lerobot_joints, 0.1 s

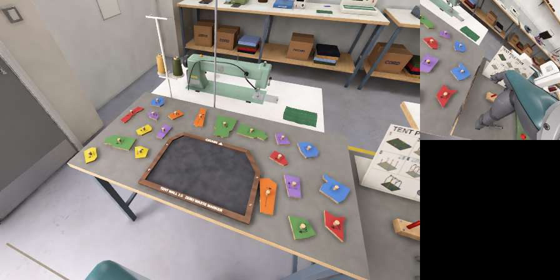R joints 45 80 -45 109 65 -59 31, 521 -366 262, 0 0 -100, 100 0 0, 96, tips 15 -12 123, 23 106 124, 6 106 125, -10 40 66, -21 39 60. Torso joints 811. Base. Head 28 47. Camera 120 29 712, 60 32 -73, 47 -88 0
{"j1.pos": 44.5, "j2.pos": 80.1, "j3.pos": -45.3, "j4.pos": 109.2, "j5.pos": 65.2, "j6.pos": -59.2, "j7.pos": 30.7, "grip.pos": 100, "thumb_x.pos": 15.0, "thumb_y.pos": -12.3, "thumb_z.pos": 123.0, "index_x.pos": 23.2, "index_y.pos": 105.5, "index_z.pos": 124.3, "middle_x.pos": 6.1, "middle_y.pos": 106.3, "middle_z.pos": 125.3, "ring_x.pos": -9.8, "ring_y.pos": 40.1, "ring_z.pos": 66.3, "little_x.pos": -21.5, "little_y.pos": 39.3, "little_z.pos": 59.7, "t1.pos": 811.3, "forward.pos": 0.0, "left.pos": 0.0, "turn_left.pos": 0.0, "pan.pos": 27.8, "tilt.pos": 47.4}

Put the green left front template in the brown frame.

{"j1.pos": 44.5, "j2.pos": 80.1, "j3.pos": -45.3, "j4.pos": 109.1, "j5.pos": 65.2, "j6.pos": -59.2, "j7.pos": 30.6, "grip.pos": 100, "thumb_x.pos": 14.9, "thumb_y.pos": -12.0, "thumb_z.pos": 123.1, "index_x.pos": 22.6, "index_y.pos": 105.6, "index_z.pos": 124.3, "middle_x.pos": 5.4, "middle_y.pos": 106.3, "middle_z.pos": 125.3, "ring_x.pos": -9.8, "ring_y.pos": 40.2, "ring_z.pos": 66.1, "little_x.pos": -21.3, "little_y.pos": 39.3, "little_z.pos": 59.7, "t1.pos": 811.3, "forward.pos": 22.6, "left.pos": 37.5, "turn_left.pos": 1.9, "pan.pos": 27.8, "tilt.pos": 47.4}
